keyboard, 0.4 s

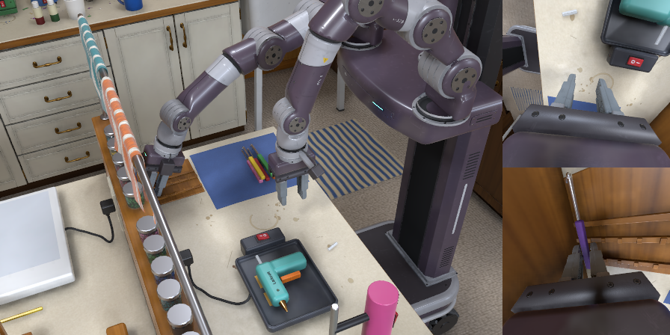R -297 956 1062, -38 91 -15, 84 41 35, 18. L 56 882 945, 1 100 0, -93 1 -38, 40. Base. Camera 1780, -3 64 77, 100 4 0

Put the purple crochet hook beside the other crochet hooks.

R> a1 e1 x5
